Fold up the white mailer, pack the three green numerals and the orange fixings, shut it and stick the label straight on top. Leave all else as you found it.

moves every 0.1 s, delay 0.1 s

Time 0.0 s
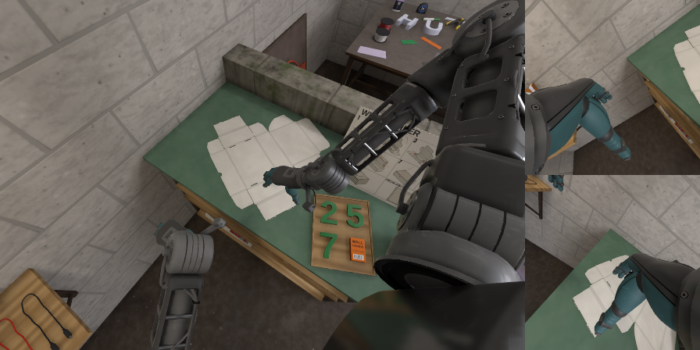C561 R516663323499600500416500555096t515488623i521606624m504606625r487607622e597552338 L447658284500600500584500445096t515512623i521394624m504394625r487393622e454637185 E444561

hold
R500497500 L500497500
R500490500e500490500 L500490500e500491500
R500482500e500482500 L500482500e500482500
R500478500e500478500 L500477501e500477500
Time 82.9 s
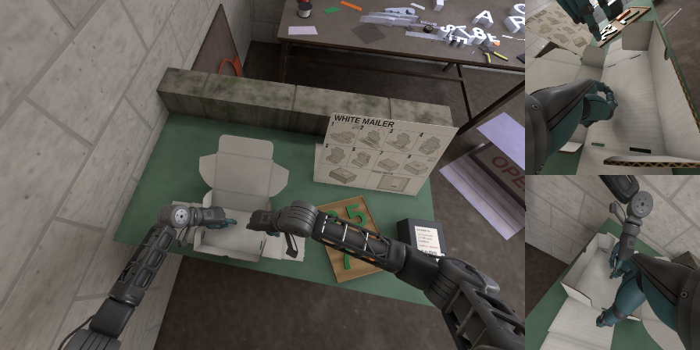C565 R498685290504600496403505525055t516501625i515596626m506544575r490540566e601629248 L455714298496600498405496469000t533422595i529388621m506460564r490462559e408639214 E495566

R511504545497496504500t500513500i500490500 L498510498
R508509534498497503500t500514500i500488500 Li496512504
R506513524499498502500t500512500i500489500
R504519511t500508500i500489500
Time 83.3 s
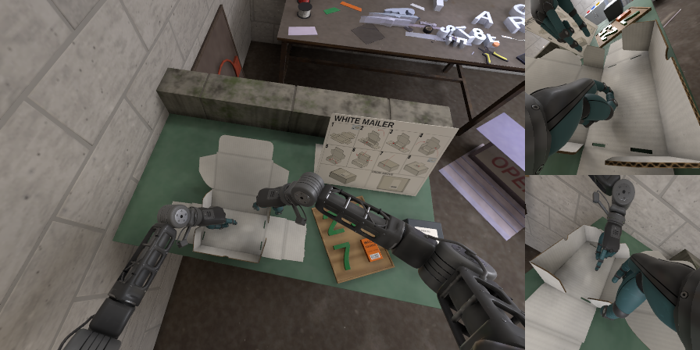C565 R502688307500600493402501520032t515516625i515582626m506544575r490540566e599625255 L455714299497600498405496469000t533422595i530389621m506460564r490462559e408639213 E495566

R502522504t500502500i500496500m500500499 Li495513504
R501524499t501516496i502482496m501500497r500500498
R500522499t500503499i500494499m501500500r500500499
R501514500t501517495i502481495m500500499r500500498
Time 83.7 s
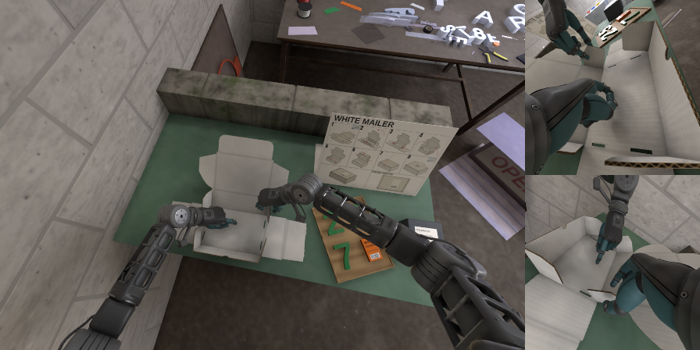C565 R503697309499600493402500520012t516528623i517566624m506544573r490540565e596627256 L455714299497600498405496469000t533422595i529389621m506460564r490462559e408639214 E495566

Rt499493502i498506502m500500502r500500501 Li495513504
R500501500
hold
R500500499t500504500i500496500 L497510497i495514504
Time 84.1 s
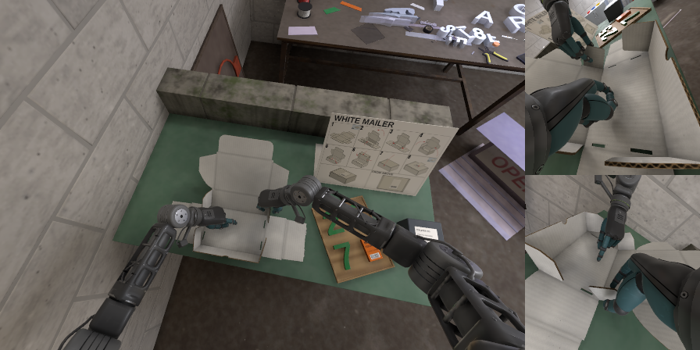C565 R502699309499600493402500520019t515523624i515570626m507544575r490540566e595628255 L455714299497600498405497469000t533422595i529389621m506460564r490462559e408639214 E495566

Rt500507500i500494500
Rt500507500i500494500
Rt500505500i500495500
Rt500504500i501494500
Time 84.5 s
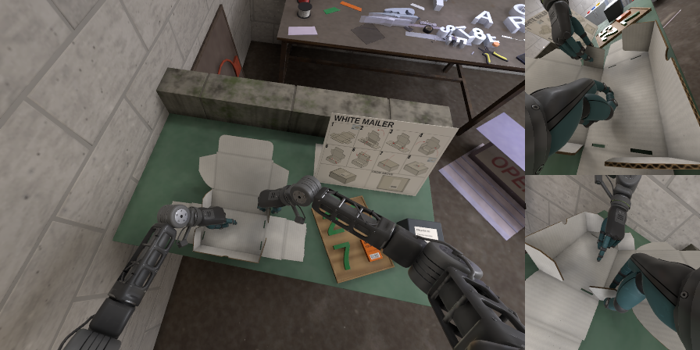C565 R503699309499600493402500520008t515531624i515563626m507544575r490540566e595628255 L455714299497600498405497469000t533422595i529390621m506460564r490462559e408639214 E495566

Rt500504500i501494500
Rt500504500i501494500
Rt500504500i501494500
Rt500504500i501494500
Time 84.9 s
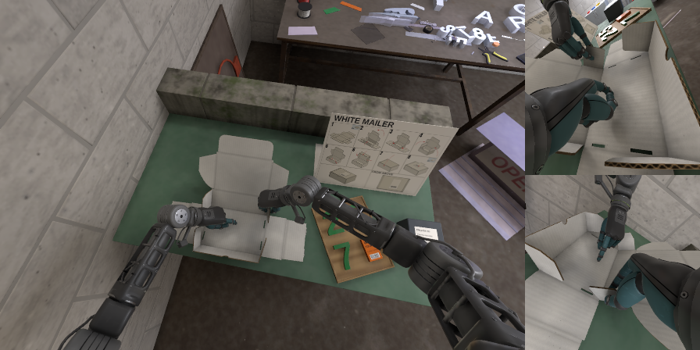C565 R503699309499600493402500520000t515536624i516556626m507544575r490540566e595628255 L455714299497600498405497469000t533422595i529390621m506460564r490462559e408639214 E495566

Rt500505500i501495500
Rt500505500i500496499 Li495514504
Rt501510496i502488495m500500498r500500499
Rt502521490i504477489m500500497r500500497
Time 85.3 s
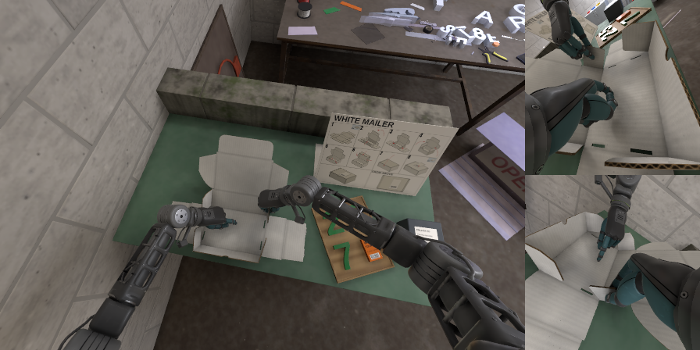C565 R503699309499600493402500520000t515538625i517552626m507544574r490540566e595628255 L455714298497600498405497469000t533422595i529390621m506460564r490462559e408639213 E495566

Rt504530485i506469483m500500497 Li495515504
Rm500500497r500500497
Ri506471484m500500497r500500497
Rm500500497
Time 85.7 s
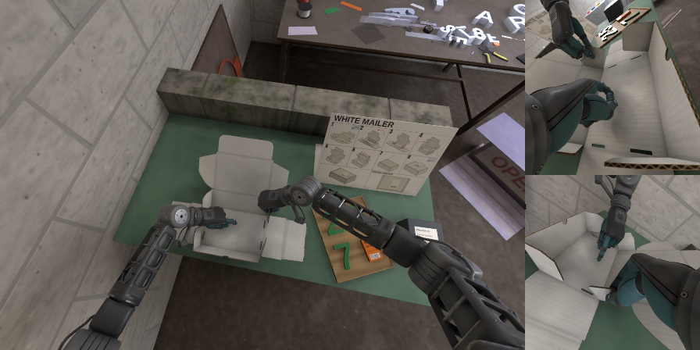C565 R503699309499600493402500520000t515539624i517550625m507544570r490540561e595628255 L455714298497600498405497469000t533422595i529390621m506460564r490462559e408639214 E495566

R500500499500501500500m500500497r500501497
R496501493503507499500
R492501487505513498500m500500497r500501497
R490502485506513499500
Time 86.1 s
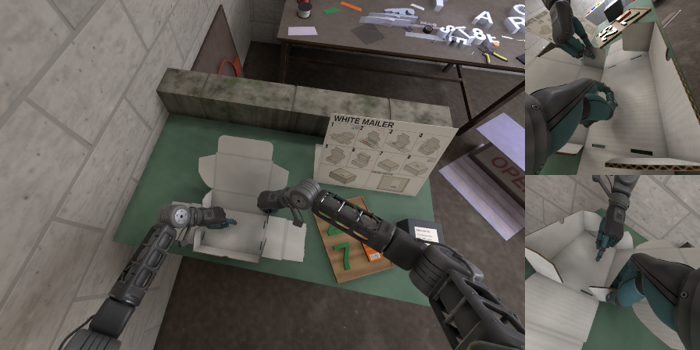C565 R501699307500600497404501529000t514539624i517550625m507544566r490541558e596629252 L455714298497600498405497469000t533422595i529390621m506460564r490462559e408639213 E495566

R492503489505511500500m500500497r500501498
R493503491505510500500
R492505490505510499500
R489508488507512499500m500501499r500501499
